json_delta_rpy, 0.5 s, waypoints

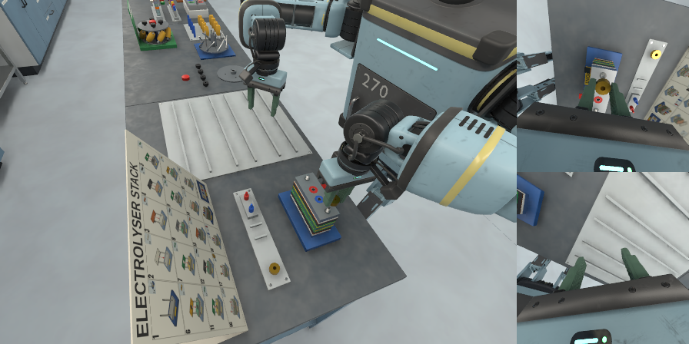R 381 -198 184, 1 1 -100, 60 -80 0, 65. L 391 160 172, 0 0 -100, 98 -19 0, 26. Base. Camera 713 333 619, -35 -54 -76, -88 48 6

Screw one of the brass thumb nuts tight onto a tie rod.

{"right": {"position": {"x": 0.3, "y": 0.1, "z": 0.1}}, "left": {"position": {"x": -0.1, "y": 0.0, "z": -11.6}, "rotation": {"roll": 0.0, "pitch": 0.0, "yaw": -0.2}, "grip": 0.20}, "base": {"forward": 0.0, "left": -0.2, "turn_left": 0.0}}
